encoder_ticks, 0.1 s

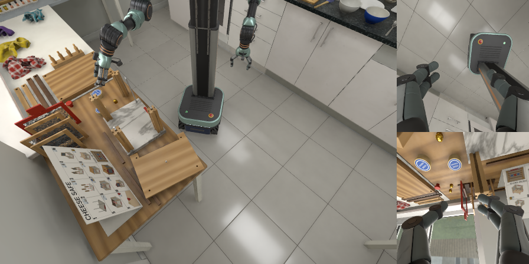R joints 18 8 87 -21 -79 -40, 604 -404 1058, 40 -49 -78, 78 63 1, 56, tips 0 -37 146, 12 36 147, -12 36 147. L joints -48 12 108 10 -59 94, 114 290 830, 1 0 -100, 0 -100 0, 90, tips 0 54 145, 12 -53 147, -12 -53 147. Torso joints 933. Base. Camera 1201 235 1734, -50 -12 -86, -19 98 -2
2251,2142,3037,1804,1153,1592,56,0,-37,146,12,36,147,-12,36,147,1498,2186,3274,2158,1380,3119,90,0,54,145,12,-53,147,-12,-53,147,933,0,0,2048

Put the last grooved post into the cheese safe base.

2178,2125,3104,1757,1108,1667,57,0,-38,146,12,36,147,-12,37,147,1499,2186,3274,2158,1379,3119,90,0,54,146,12,-53,147,-12,-53,147,933,0,0,2048
